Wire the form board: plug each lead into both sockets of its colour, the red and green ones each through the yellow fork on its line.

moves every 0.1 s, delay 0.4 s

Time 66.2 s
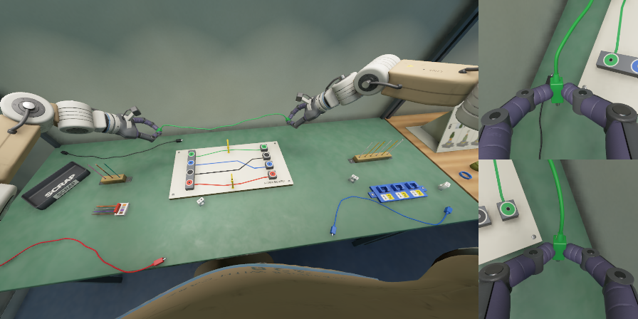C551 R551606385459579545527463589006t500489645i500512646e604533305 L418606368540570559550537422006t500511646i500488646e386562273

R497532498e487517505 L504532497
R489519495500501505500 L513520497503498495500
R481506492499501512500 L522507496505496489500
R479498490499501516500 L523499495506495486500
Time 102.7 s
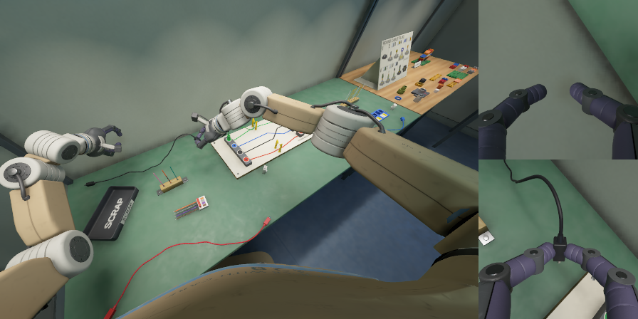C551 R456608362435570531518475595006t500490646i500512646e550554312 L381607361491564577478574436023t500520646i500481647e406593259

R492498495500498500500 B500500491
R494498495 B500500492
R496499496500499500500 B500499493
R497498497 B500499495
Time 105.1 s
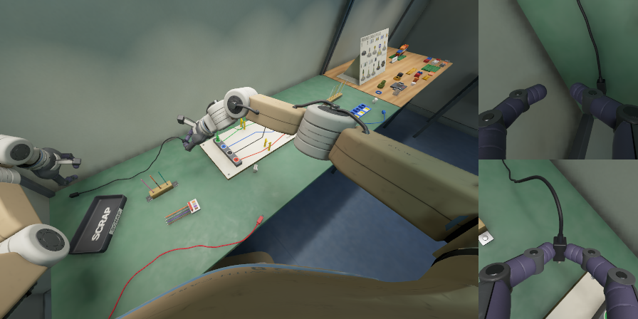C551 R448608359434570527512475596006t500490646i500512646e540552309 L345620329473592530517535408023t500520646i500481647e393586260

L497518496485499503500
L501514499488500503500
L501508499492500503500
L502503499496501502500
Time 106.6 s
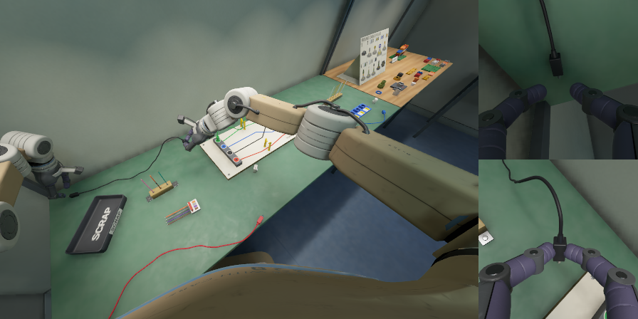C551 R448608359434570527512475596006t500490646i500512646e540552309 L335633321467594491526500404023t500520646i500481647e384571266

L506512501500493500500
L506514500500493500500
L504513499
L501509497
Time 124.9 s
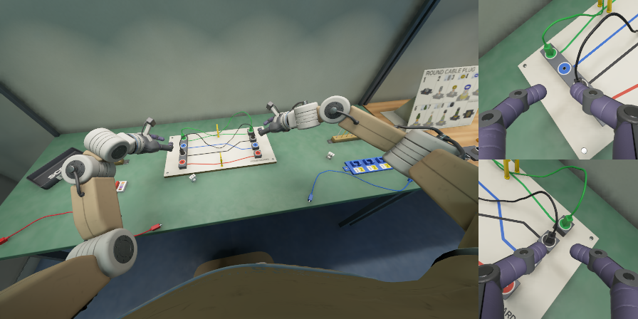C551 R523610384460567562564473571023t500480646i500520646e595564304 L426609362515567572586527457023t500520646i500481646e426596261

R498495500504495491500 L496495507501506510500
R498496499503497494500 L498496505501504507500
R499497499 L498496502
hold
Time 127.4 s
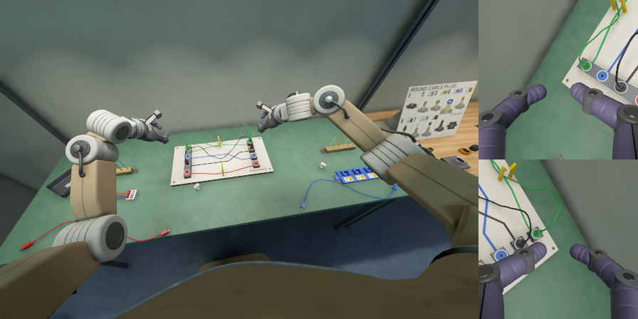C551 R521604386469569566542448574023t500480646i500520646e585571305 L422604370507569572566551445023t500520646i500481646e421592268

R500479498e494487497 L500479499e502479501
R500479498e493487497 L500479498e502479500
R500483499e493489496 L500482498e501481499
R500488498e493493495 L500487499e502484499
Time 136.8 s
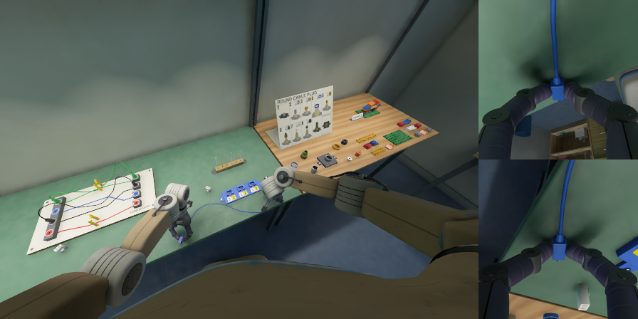C551 R539682337520594528418500557010t500488646i500514647e572590293 L436682291489590458597500474009t500513647i500487648e432600255

Rt500524487i500466480
hold
Ri500466479
hold
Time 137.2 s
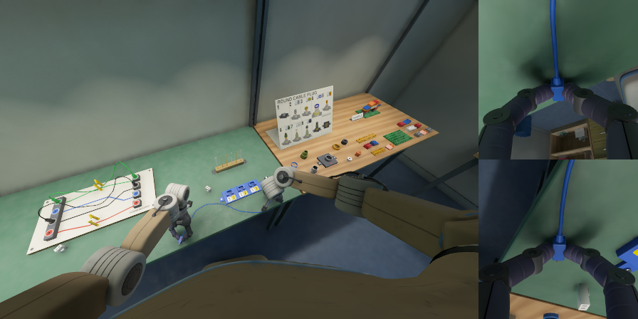C551 R539682337520594528418500557007t500489645i500512646e572590293 L436682291489590458597500474006t500511646i500488646e432600254

hold
R500495499500501502500 L499495499502501501500
R501489499500503505500 L500489498505502503500
R502482498501504510500 L501482497508504505500
R502476498501506513500 L502476496511506507500
R503473499501507515500 L502472496513507508500
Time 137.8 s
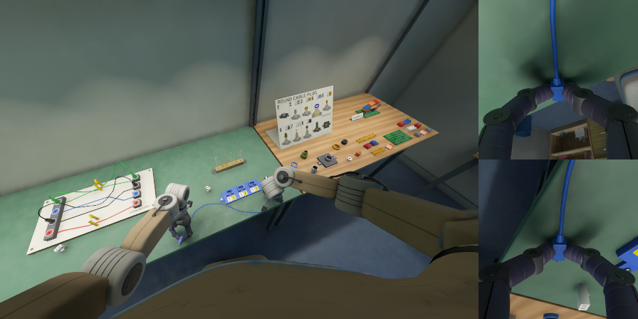C551 R539682336520594528418500558006t500489645i500512646e572590293 L436682291489590458597500474006t500511646i500488646e432600254

R503471500500507516500 L502471496514508508500
R500471501500508516500 L499472497514508508500
R497472502501509516500 L495472498514507507500
R493473504502509516500 L489473500513506506500
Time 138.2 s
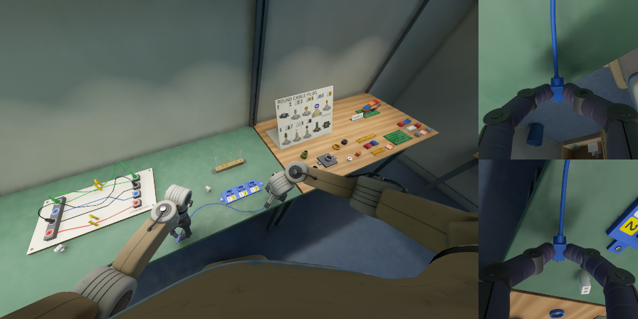C551 R540673336504596529425484565006t500489645i500512646e585589291 L436672290476594475593515467006t500511646i500488646e426606242

R489474506502509515500 L483475502513505505500
R483476510503510515500 L475476505514504503500
R478477513504511514500 L469477508514503502500
R475478514504512513500 L465479509513503501500
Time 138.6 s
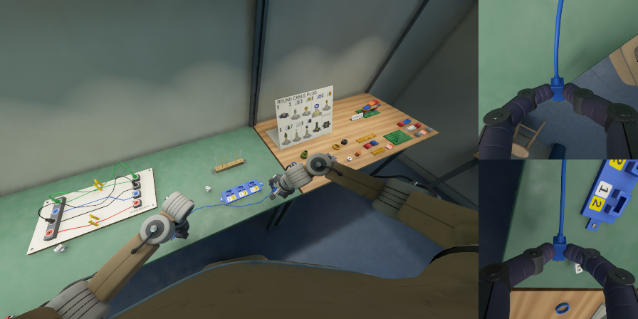C551 R538661338485594531440466573006t500489645i500512646e596587287 L434660291465594499587532462006t500511646i500488646e413606237

R473478515504512514500e494503501 L463479509513503501500
R474479514504511514500 L464479509513503501500
R474479514504511513500 L464479510514502501500
R475479514504512513500 L465479509514502500500
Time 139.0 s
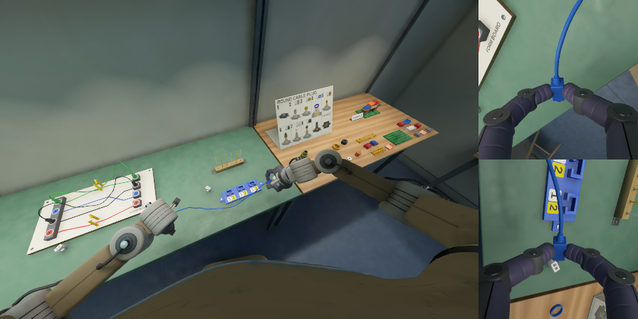C551 R529651344471587539462452579006t500489645i500512646e596588285 L421650295463590520584542465006t500511646i500488646e397601233

R475478515504512514500 L465479509513503501500
R475478515504512514500 L464479509514503501500
R475479514504512513500 L465480510514503501500
R474479514505511513500 L465479510514503501500
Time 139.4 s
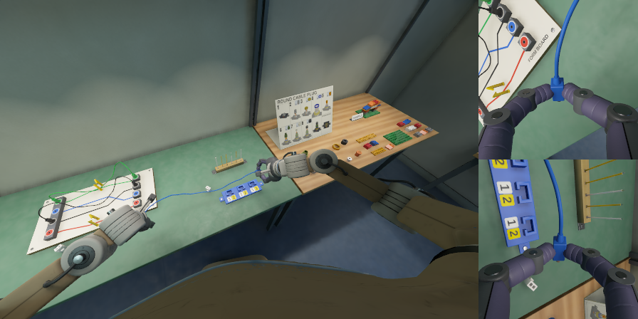C551 R517642351462578550487442581006t500489645i500512646e593590285 L406641300463584540582549472006t500511646i500488646e383593225

R475479514505511513500 L465479510514503501500
R477480513504512513500 L467480509513503501500
R478482513504511512500 L469481508512503501500
R482484510504508510500 L475483507510502501500
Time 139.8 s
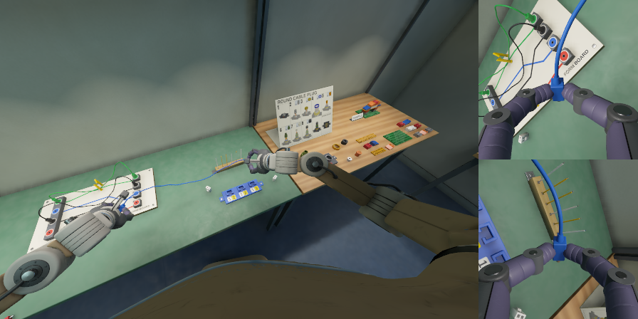C551 R506632359457567561514438577006t500489645i500512646e586593285 L390633305465573558580556479006t500511646i500488646e369579218

R487487507503506508500 L482487505508502500500
R494492504502504505500 L490492503505501500500
R498496501
Re499497504
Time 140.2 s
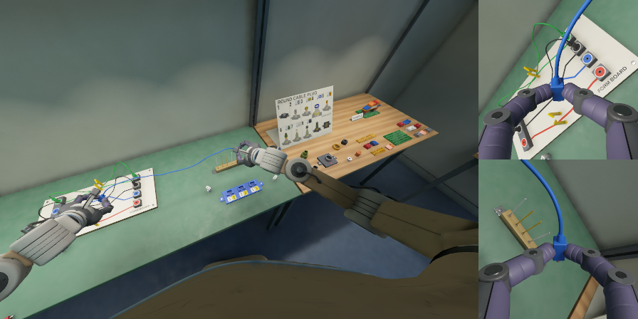C551 R497625364457557570535439571006t500489645i500512646e580595285 L378625309467563570579559485006t500511646i500488646e363569215

hold
hold
hold
hold
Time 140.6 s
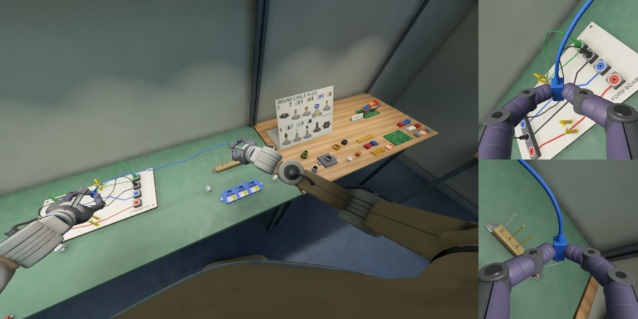C551 R494623366457553573541439568006t500489645i500512646e576595286 L374623311467559574579560487006t500511646i500488646e361564213

hold
R502500499 L502499498
hold
R502499499
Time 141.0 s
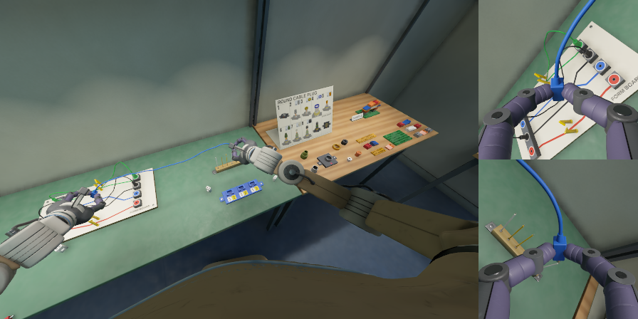C551 R494623366457553573541439568006t500489645i500512646e576595286 L374623311467559574579560487006t500511646i500488646e361564213

L502498499
hold
R501499499 L501499499
R501504499e491513492 L501504499e502511498
R501512499e484527484 L502512499e504522495
R501520499e483533482 L502519499e506531494
R501523499500501500500e483531483 L501523499e508535493
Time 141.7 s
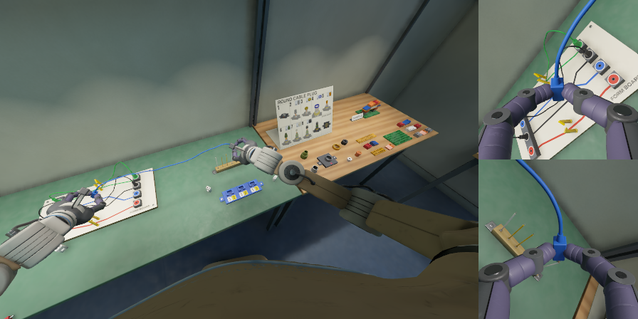C551 R494623366457553573541439568006t500489645i500512646e576595286 L374623311467559574579560487006t500511646i500488646e361564213

R502523499e485528486 L501523499e508534494
R502520499e489525490 L501519499e507530495
R502520499e489524491 L502519499e506530495
R501517499e489523492 L502517499e506529495
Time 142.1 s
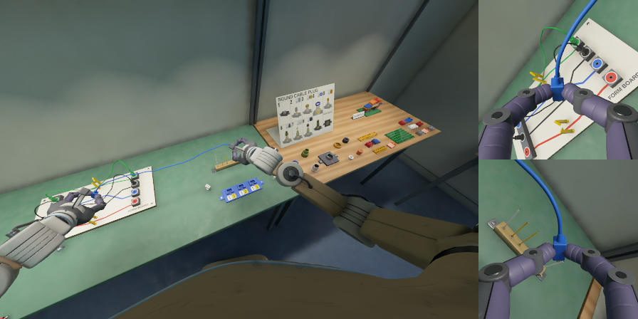C551 R494624366457553573541439568006t500489645i500512646e570602278 L374624311467559574579560487006t500511646i500488646e364570210

R501516499e488523492 L501516499e507529494
R501516499e487524492 L501516499e509532493
R501510499e486521492 L501509499e510530493
Re488510494 L501501499e509519494
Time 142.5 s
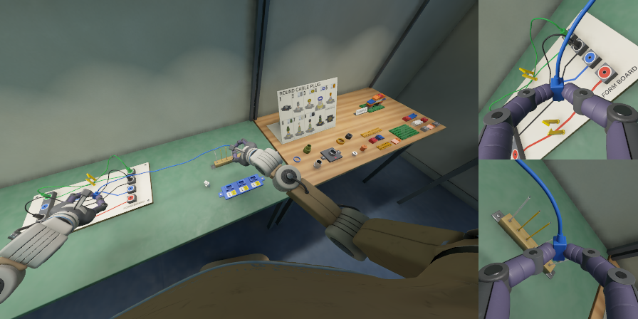C551 R494625366457553573542440568006t500489645i500512646e565604273 L374625311467559574579560487006t500511646i500488646e367574207

hold
hold
hold
hold
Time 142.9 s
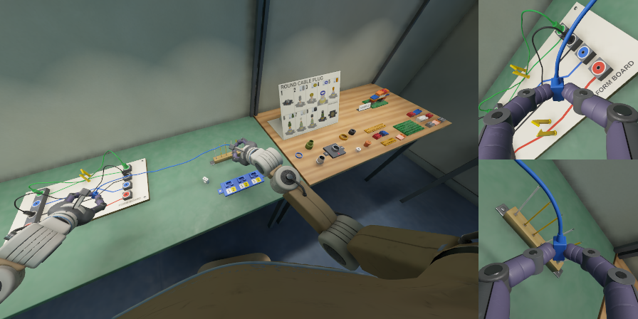C551 R494623366457553573542440568006t500489645i500512646e560604270 L374623310467559574579560487006t500511646i500488646e371577204

Rt500522488
hold
B500501500
B500505499
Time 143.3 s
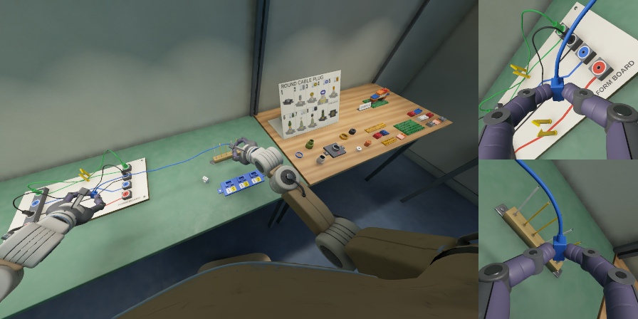C551 R494623366458553573542439568006t500489645i500512646e560604269 L374623310467559574579560487006t500511646i500488646e371578204

B499512497
B498519496
B498525495
B498532494
B498538492
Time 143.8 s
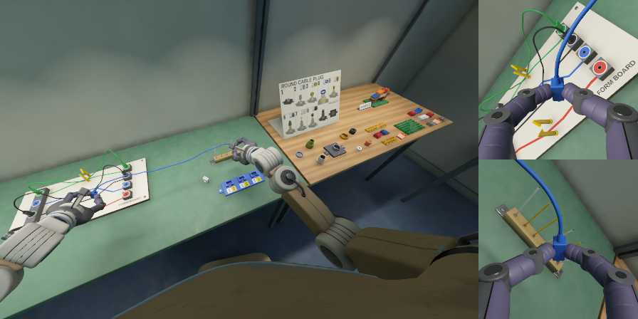C551 R494623366457553573542440568006t500489645i500512646e559604269 L374623310467559574579560487006t500511646i500488646e370578203

B497544491
B496548490
B496552490
B497556489
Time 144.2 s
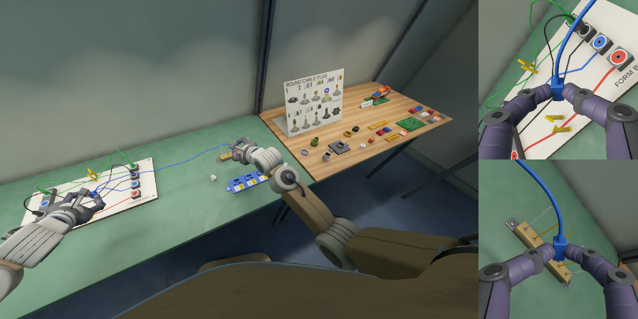C551 R494623366457553573542440568006t500489645i500512646e559604269 L374623310467559574579560487006t500511646i500488646e370578203

B496559488
Lt500476487 B496562487
B496563487
B496564487
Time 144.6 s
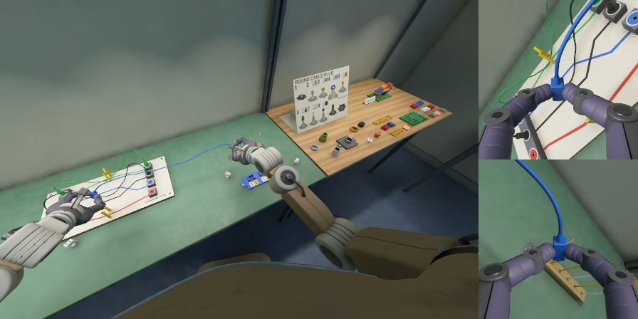C551 R494623366457553573542439568006t500489645i500512646e559604270 L374623310467559574579560487006t500511646i500488646e371578204

B496563487
B496560488
B496560488
B496557489
